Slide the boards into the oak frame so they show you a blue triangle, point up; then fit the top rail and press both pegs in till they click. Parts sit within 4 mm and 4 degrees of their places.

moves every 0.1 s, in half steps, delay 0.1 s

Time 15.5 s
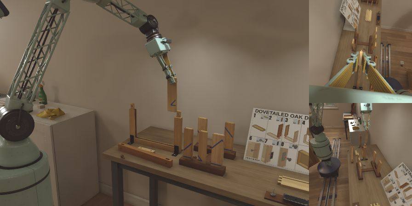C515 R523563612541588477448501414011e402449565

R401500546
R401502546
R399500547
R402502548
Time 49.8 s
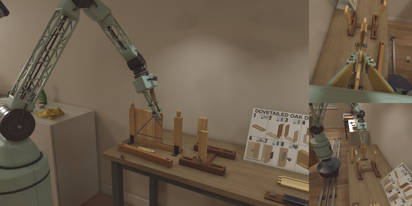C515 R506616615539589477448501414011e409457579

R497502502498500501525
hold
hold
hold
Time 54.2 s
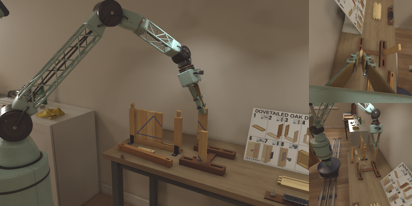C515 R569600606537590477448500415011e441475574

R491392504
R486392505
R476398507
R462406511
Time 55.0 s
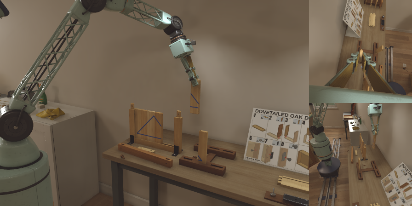C515 R555565609538590478448501415011e424461570

R392490506
R392490498
R401494493
R413496489
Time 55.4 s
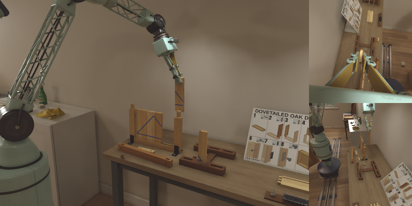C515 R532563611540589478448501414011e406451566

R434500489
R457504490
R479508495
R493510497
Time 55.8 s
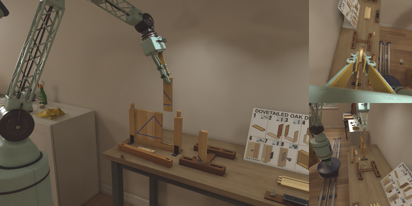C515 R517562609538590478448501414011e396446561

R500508500
R500506500
hold
R500500500
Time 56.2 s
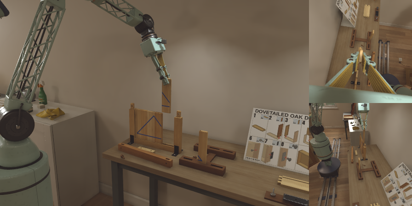C515 R517564609537590477448500415011e397446562

hold
hold
R500508500
R498516501
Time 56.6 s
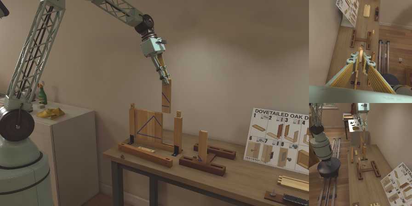C515 R517564609537590477448500415011e397446562

R498524501
R498532501
R500554500
R500576500
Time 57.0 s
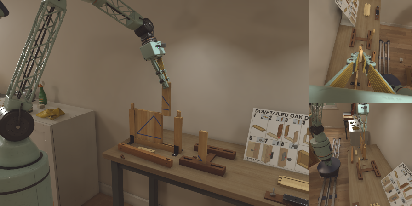C515 R516572609537590477448500415011e399447563

R498590501
R497596502
R497596502
R497598502
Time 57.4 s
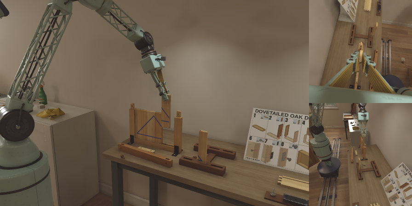C515 R516592609537590477448500415011e406452569

R497592502
R497586502
R497570502
R497554502
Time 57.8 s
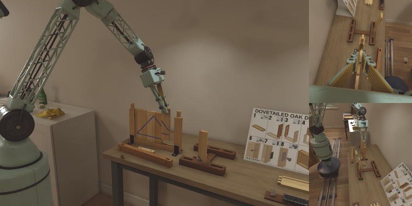C515 R516609609538590476448500415011e411456574

R496536501501500502500
R496524501
R497512502
hold
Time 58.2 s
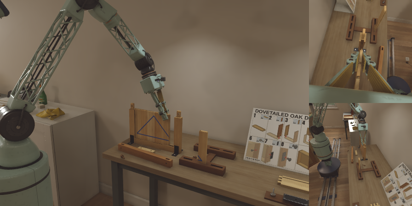C515 R516616609537590477448500415011e416459576

hold
R495502503500500500525
hold
hold
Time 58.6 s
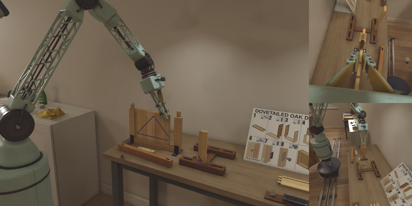C515 R516616609538590477448500415011e416459577

R497502502
hold
hold
R500492500
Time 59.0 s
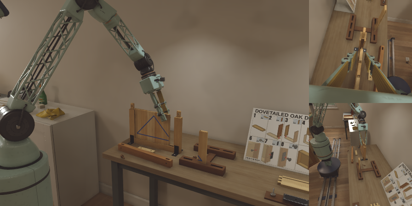C515 R516616609538590477448500415036e415459577

R500478500
R502456499
R503432498
R517420489501500502500
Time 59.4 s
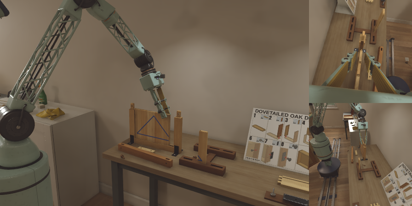C515 R516610609538590477448500415036e413457575

R539422471
R561434454
R570450440
R571466427498500501500
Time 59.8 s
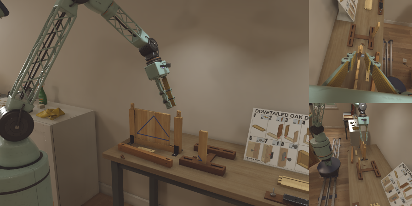C515 R526593601536590478448500415036e412453566

R571480420
R568492415499500498500
R564504413
R562514410501500497500
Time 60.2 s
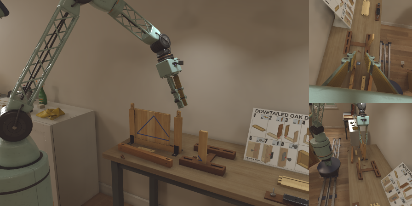C515 R541591584535591478448500414036e419455558

R557524410
R555528410499500498500
R554534412
R550544417
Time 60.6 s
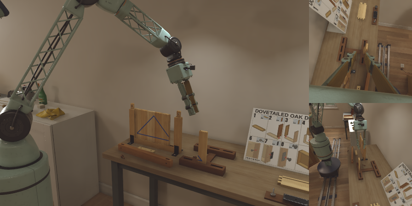C515 R551595567534592479448500414036e425457552

R541556426
R527564448
R514570474499500498500
R504562495
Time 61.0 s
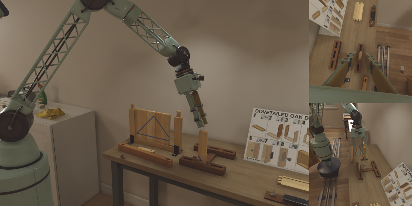C515 R559607554534592479448500414036e435462547

R498544501
R496524501
R498510501
R500504500
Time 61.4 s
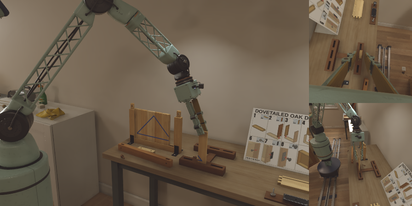C515 R559615554535591479448500414036e439465548

hold
hold
R500500500500500500464
hold
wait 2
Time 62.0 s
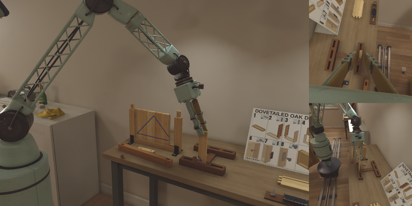C515 R559615554535591479448500414033e439465548

hold
hold
R500492500
R500478500
